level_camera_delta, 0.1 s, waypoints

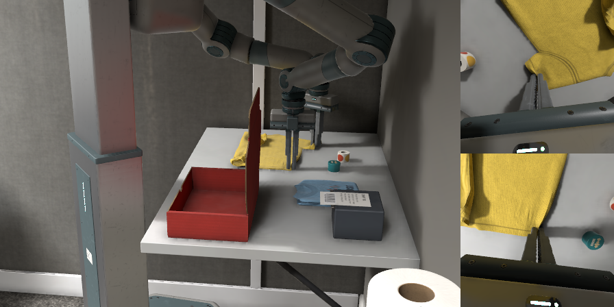R 182 620 1669, 0 100 0, 99 0 -12, 5. L 286 620 1885, 0 100 -1, -75 0 66, 4. Base. Camera 634, 0 33 94, 100 0 0

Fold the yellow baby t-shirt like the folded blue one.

R498502500500500501502 L497504503500498500502 B501500500
